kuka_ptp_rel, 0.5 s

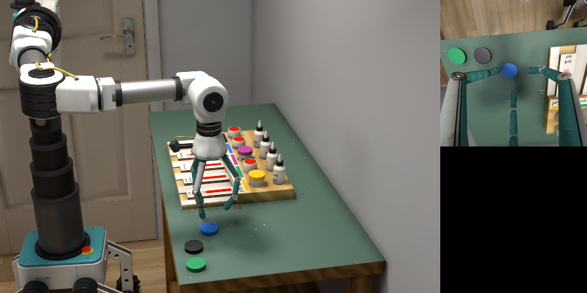R joints 77 81 -76 93 87 -88 -47, 497 -600 64, -1 1 -100, 50 86 0, 65, tips 0 -39 199, 33 19 199, -34 20 199. Torso joints 326. Base. Camera 410 -1889 842, 8 90 -43, 100 -9 -1

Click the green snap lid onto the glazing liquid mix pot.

PTP_REL {A1 -2.40, A2 0.45, A3 1.46, A4 -16.78, A5 1.25, A6 1.68, A7 -21.90}
GRIP(65.6)
